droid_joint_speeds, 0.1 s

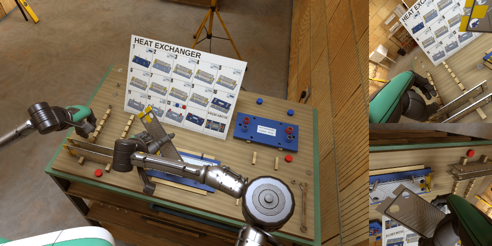R joints 108 19 -100 107 57 -84 -38, 519 -7 188, 83 -48 -29, 4 57 -82, 64, tips 15 9 124, 24 91 125, 6 85 125, -10 41 59, -21 40 54. L joints 60 63 -44 120 56 -84 46, 497 244 159, -1 0 -100, -100 -1 1, 11, tips 15 -34 124, 24 -59 125, 7 -60 125, -10 -41 66, -22 -39 59. Torso joints 282. Base. Camera 85 -162 907, 58 13 -81, 26 -97 4

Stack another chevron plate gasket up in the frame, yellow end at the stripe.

[-0.25, 0.26, 0.46, -0.06, 0.05, -0.27, 1.64, 0.49, 0.000, 0.000, 0.000, 0.000, 0.000, 0.000, 0.000, 0.000, 0.000, 0.000, 0.000, 0.000, 0.000, 0.000, 0.000, -0.15, 0.17, 0.01, 0.08, 0.00, 0.17, 0.02, 0.88, 0.000, 0.000, 0.000, 0.000, 0.000, 0.000, 0.000, 0.000, 0.000, 0.000, 0.000, 0.000, 0.000, 0.000, 0.000, 0.000, 0.000, 0.000, 0.00]
